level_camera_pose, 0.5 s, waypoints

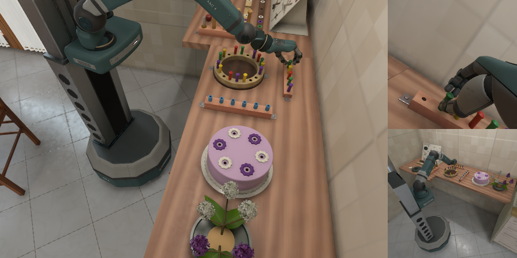R 392 616 804, 51 86 5, 84 -48 -25, 18, tips 15 31 125, 21 63 126, 4 63 125. Base. Camera 1537, 0 80 60, 100 0 0
R598654451551586505584452475018t500500500i500500500m500500500 B500500500

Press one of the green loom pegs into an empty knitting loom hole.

R598652451550586504584452475000t500506500i500494500m500493500
